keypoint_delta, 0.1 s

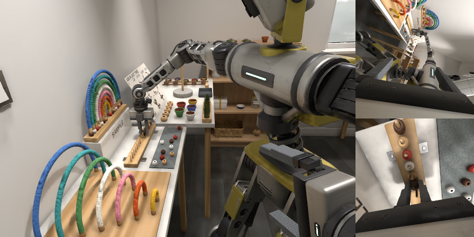R -197 541 1044, 0 100 0, 99 0 -12, 21. L 141 258 295, -27 25 93, -15 -96 22, 110. Base. Camera 587, -2 42 91, 100 5 0

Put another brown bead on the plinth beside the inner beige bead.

R500508500484500502514500498 L500500500500500500500500500 B500500500
